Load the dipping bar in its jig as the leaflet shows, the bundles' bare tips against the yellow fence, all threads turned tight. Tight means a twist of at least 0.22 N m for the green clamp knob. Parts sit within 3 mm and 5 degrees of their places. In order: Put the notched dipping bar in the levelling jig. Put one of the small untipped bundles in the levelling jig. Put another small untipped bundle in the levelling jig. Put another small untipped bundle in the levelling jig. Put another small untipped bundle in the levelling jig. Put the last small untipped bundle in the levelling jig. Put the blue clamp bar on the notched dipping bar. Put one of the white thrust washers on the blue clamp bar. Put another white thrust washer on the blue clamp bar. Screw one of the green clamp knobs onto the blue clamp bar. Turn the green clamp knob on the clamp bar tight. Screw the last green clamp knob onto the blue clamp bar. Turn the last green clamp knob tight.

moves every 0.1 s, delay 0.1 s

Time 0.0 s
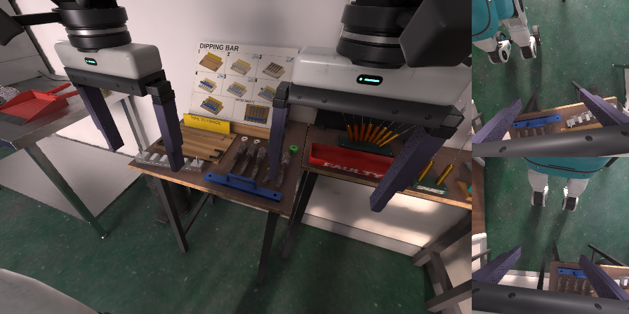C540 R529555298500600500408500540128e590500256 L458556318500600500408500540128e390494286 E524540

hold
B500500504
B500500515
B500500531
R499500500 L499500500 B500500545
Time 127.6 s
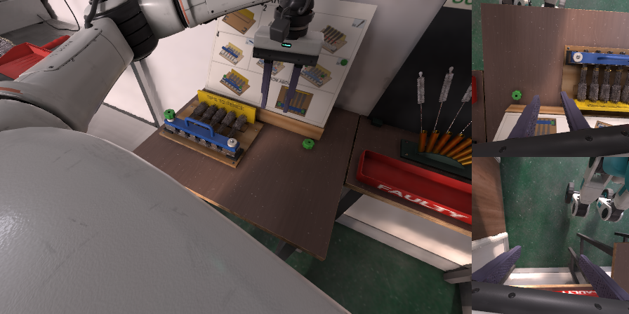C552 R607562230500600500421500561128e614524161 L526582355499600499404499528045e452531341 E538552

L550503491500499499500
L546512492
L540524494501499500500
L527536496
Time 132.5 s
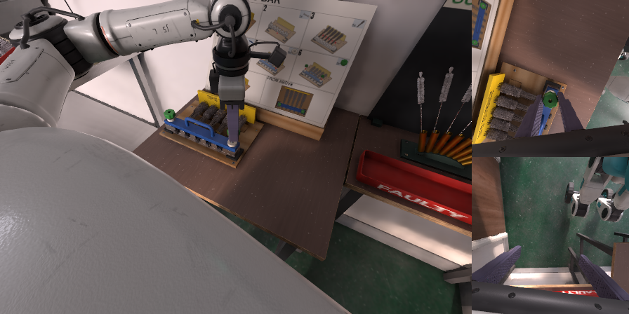C552 R607562230500600500421500561128e615524161 L496594343501600500502500400032e421538337 E538552

L500501500500500500500
hold
hold
L500501500
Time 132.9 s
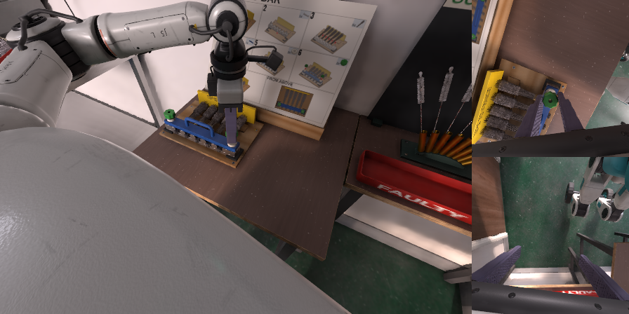C552 R607562230500600500421500561128e614524161 L495595343501600500503500400032e421538337 E538552

L500503500499500501500
L500504500
L500505500
L500505500
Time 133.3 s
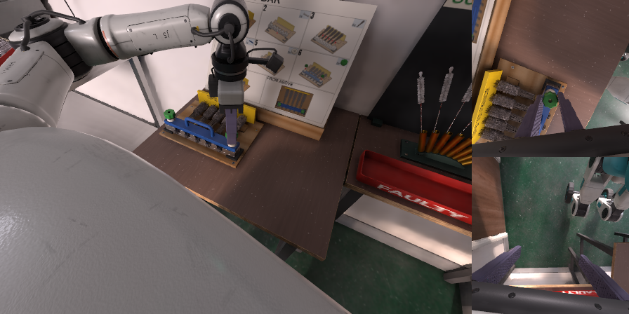C552 R607562230500600500421500561128e614524161 L495596343500600499503499400032e421539337 E538552

L500504500
L500504500
L500504500
hold
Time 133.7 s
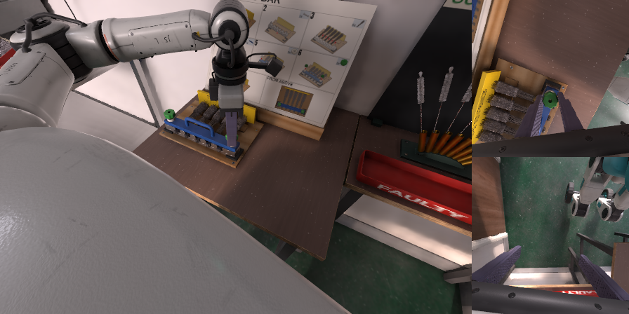C552 R607562230500600500421500561128e614524161 L495598342500600499503499400032e421540337 E538552

hold
L499502500500520500500
L499502500500540500500
L499502501500548500500
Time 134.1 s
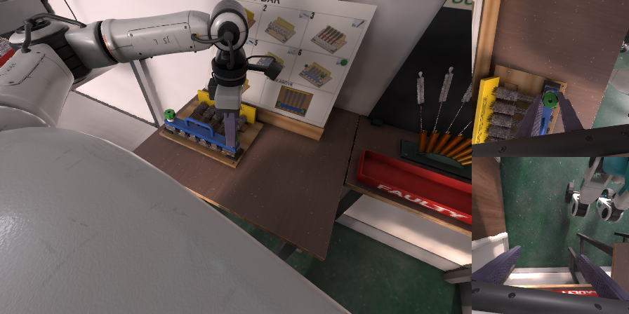C552 R607562230500600500421500561128e614524161 L495598342500600500483500401032e421540337 E538552

L500502501499549500500e500499500
L500502501500549500500
L500502500500547500500
L500502501500535500500
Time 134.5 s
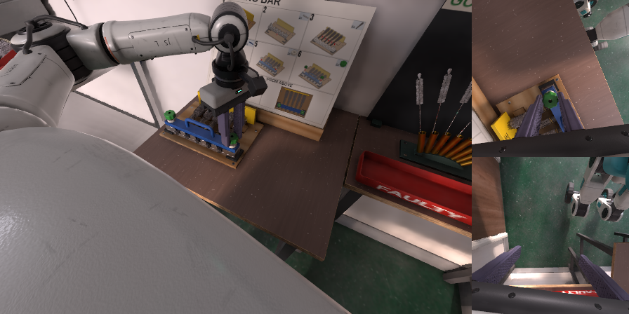C552 R607562230500600500421500561128e614524161 L495599343500600500422500438032e421540337 E538552

L500502501500523500500
L499502501500517500500
L500502501500516500500
L500502501500516500500
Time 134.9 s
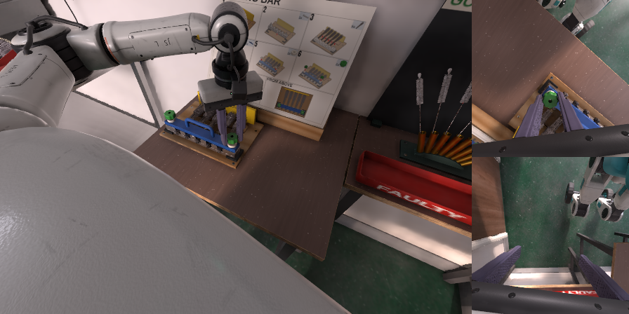C552 R607562230500600500421500561128e614524161 L495599343500600500405500468032e421540337 E538552

L500502501500516500500
L500502501500516500500
L500502501500516500500
L500502500500517500500
